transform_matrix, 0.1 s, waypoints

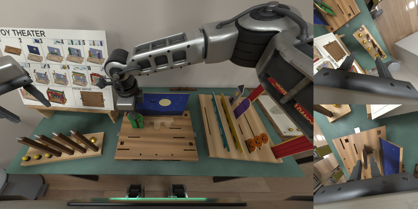R 366 89 157, -1 -1 -100, 100 -1 -1, 24. L 289 330 286, 0 0 -100, -71 70 0, 60. Base. Head 0 52. Camera 115 0 532, 61 0 -79, 0 -100 0
right matrix: 0.014 1.000 -0.006 0.366 1.000 -0.014 -0.013 0.089 -0.013 -0.006 -1.000 0.157; gripper: 0.024
left matrix: -0.705 -0.709 -0.001 0.289 -0.709 0.705 0.001 0.330 0.000 0.001 -1.000 0.286; gripper: 0.060
base: 0.000 0.000 0.000
head: 0.001 0.909

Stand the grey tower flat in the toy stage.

right matrix: 0.016 1.000 -0.007 0.376 1.000 -0.016 -0.008 0.069 -0.008 -0.007 -1.000 0.197
left matrix: -0.705 -0.709 -0.001 0.289 -0.709 0.705 0.001 0.331 0.000 0.002 -1.000 0.286
head: -0.005 0.896
